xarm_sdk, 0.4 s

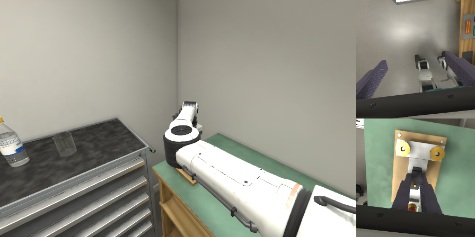R 561 -476 72, 0 0 -100, -2 -100 0, 19. L 409 163 319, 0 0 -100, 0 -100 0, 128. Base. Head -40 25. Camera 141 -59 560, 70 -58 -42, -64 -77 0
right.set_servo_cartesian([560.6, -475.6, 72.5, -179.9, 0.2, -1.2])
right.set_gripper_position(125)
left.set_servo_cartesian([409.3, 163.2, 318.7, 180.0, 0.0, 0.1])
left.set_gripper_position(850)
base.move(0.0, 0.0, 0.0)
head.move(-39.9, 25.1)

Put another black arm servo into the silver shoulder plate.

right.set_servo_cartesian([560.9, -475.8, 69.3, -180.0, 0.1, -1.2])
right.set_gripper_position(225)
left.set_servo_cartesian([409.3, 163.3, 318.7, 180.0, 0.0, 0.1])
